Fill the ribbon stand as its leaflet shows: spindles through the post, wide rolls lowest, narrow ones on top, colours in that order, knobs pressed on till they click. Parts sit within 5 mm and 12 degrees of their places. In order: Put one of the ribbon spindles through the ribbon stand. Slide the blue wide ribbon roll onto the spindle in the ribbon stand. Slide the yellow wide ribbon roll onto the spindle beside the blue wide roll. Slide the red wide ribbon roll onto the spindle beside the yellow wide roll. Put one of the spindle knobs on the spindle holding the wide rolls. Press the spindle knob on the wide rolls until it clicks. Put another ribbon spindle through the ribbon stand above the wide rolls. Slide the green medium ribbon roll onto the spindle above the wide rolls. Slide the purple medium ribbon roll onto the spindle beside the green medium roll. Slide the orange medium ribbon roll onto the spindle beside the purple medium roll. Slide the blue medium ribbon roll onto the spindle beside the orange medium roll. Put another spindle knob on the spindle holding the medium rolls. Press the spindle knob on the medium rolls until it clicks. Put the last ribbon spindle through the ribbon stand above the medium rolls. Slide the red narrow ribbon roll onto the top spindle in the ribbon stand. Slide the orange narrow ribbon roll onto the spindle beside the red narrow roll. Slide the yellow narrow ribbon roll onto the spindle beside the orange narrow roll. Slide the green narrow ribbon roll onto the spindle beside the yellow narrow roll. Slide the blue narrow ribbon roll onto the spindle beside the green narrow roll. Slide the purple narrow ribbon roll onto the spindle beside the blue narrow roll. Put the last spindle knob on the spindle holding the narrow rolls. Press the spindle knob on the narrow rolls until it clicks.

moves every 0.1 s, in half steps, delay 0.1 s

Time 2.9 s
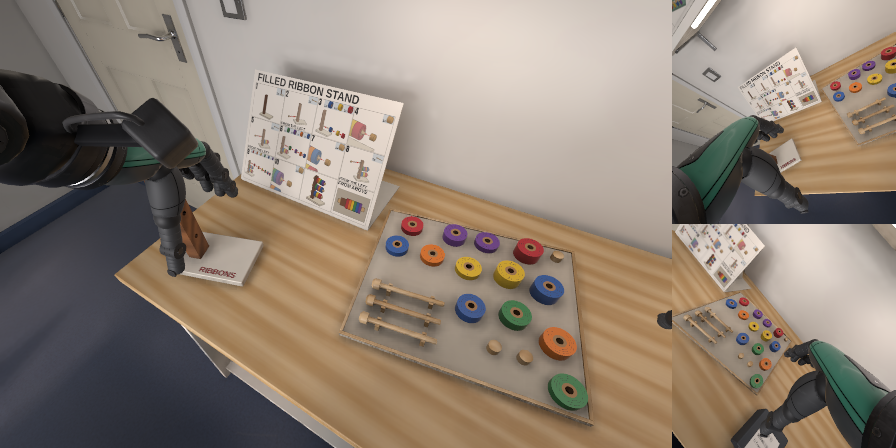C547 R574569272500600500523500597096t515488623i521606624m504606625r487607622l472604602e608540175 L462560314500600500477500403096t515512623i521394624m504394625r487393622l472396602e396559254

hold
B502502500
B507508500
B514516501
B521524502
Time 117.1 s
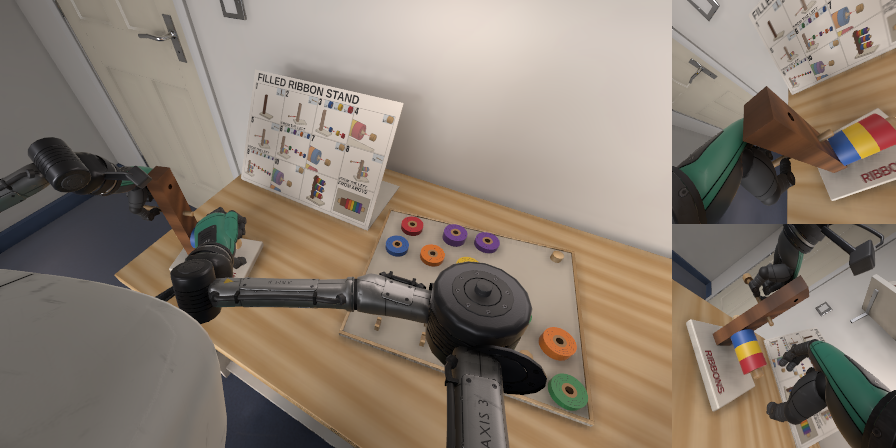C547 R454614353518585549469457585057t515511625i524583625m506583625r490540566l478539559e540581292 L405612375497600500484500401002t518466606i521444608m507455563r489457556l478460553e344572288

R613504479491536514500e566510467 Lt499508502i499490500m500501504r500500502l501500502
R613504479491538512500e564508463 L498498500t499511500i498487500m500500506r501503504l500500503
R613504477491538512500e562508461 L484500503500500498500t499507500i498490500m500500506r500502506l501500503
R611502477493538512500e564506455 L466500508498502494500i497495500m500500506r500500504l500500503
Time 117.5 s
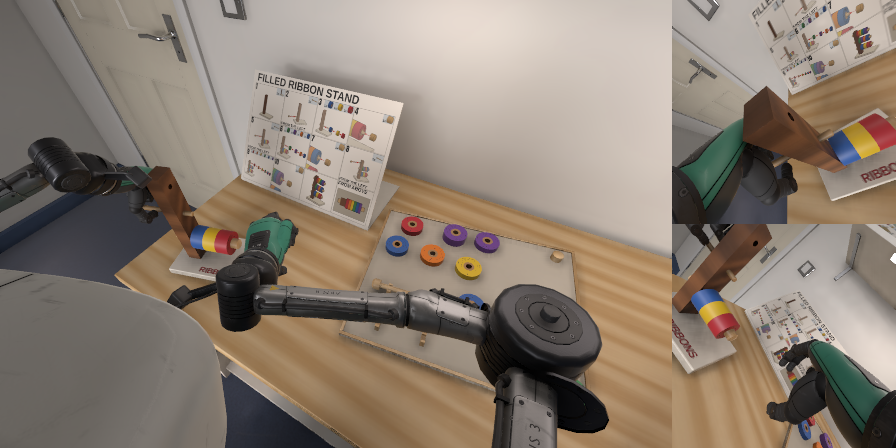C547 R477615348521589540495460592057t515511625i524583625m506583625r490540566l478539559e553582284 L404612375497600501484500401017t517476606i519432608m507456568r490459560l478460555e343572288

R611506477491536514500e562506451 L441502511496504490500m500501505r500500504
R613502479491538514500e559502447 L427498517499506486500r500500502l500500502
R615504480491538512500e557500445 L421500514497506484500r500500502
R613504477491536512500e553498440 L429500511497508484500r500500502
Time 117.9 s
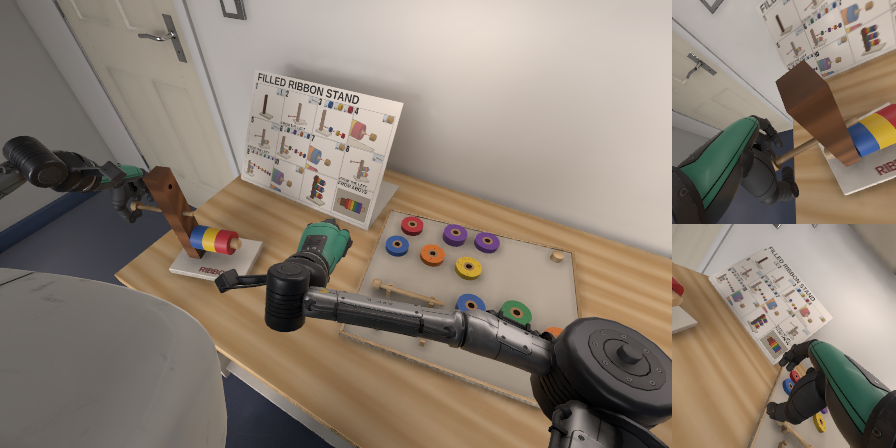C547 R499615343520593530522466591057t515511625i524583625m506583625r490540566l478539559e565583274 L393612378504600499481500402019t517477606i517429608m507456574r490459564l478460558e340572282

R613504479491536512500e551496438 L452504494497508486500l501500501
R613502479493536514500e545494436 L473504479499506486500
R613504477493538514500e541494436 L489504473499504488500l501501501
R613504477491538514500e539490434 L493502480498504492500m500500501
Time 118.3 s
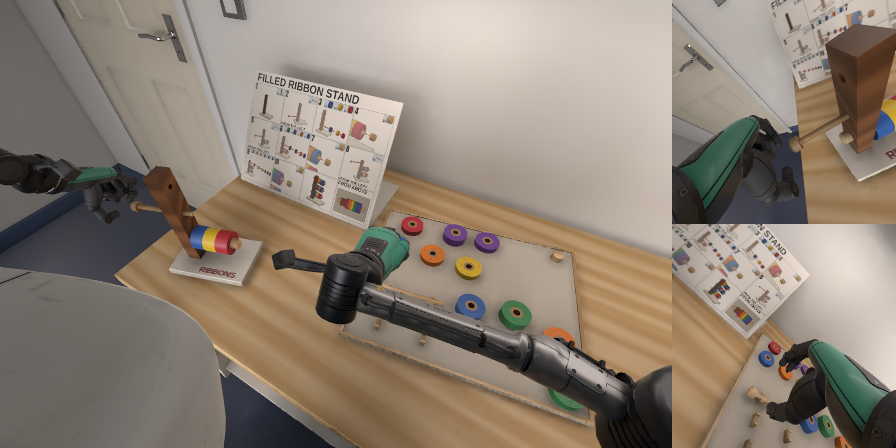C547 R522617338518596521547473584057t515511625i524583625m506583625r490540566l478539559e575582260 L384613376515599497477500403019t517477606i517429608m507456574r490459566l479460559e337572276

R613504479491536512500 L497500488498502496500
R613504479491536512500
R613506477491536512500
R615504478493536514500
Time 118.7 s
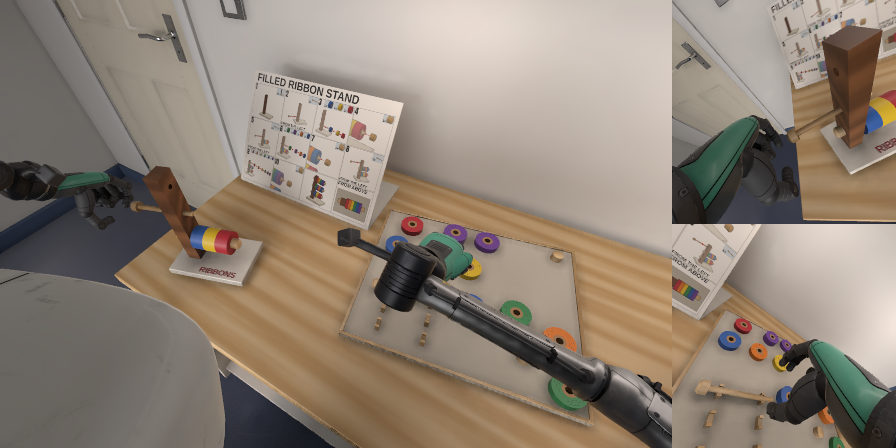C547 R544618333513599511569483571057t515511625i524583625m506583625r490540566l478539559e581580247 L384613374517598496475500403019t517477606i517429608m507456574r490460566l479461559e336572275

R615502480493536514500 L500500500
R613504479491536512500
R607506479491534512500
R597512481494532510500
